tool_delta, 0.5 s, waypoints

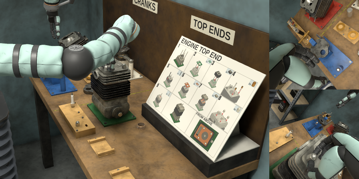R -93 482 1148, 0 100 -1, -63 1 77, 6, tips 14 26 90, 15 52 91, 5 36 62. L -328 431 1404, 18 91 -38, 42 -42 -80, 32, tips 13 -16 105, 20 -61 105, 5 -62 105. Base. Camera 1477, 1 44 90, 100 -2 0

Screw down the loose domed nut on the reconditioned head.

R502496501499499626494t501509496i502490496m500500495 L499502500500500500501t500500500i500500500m500500500 B500500500
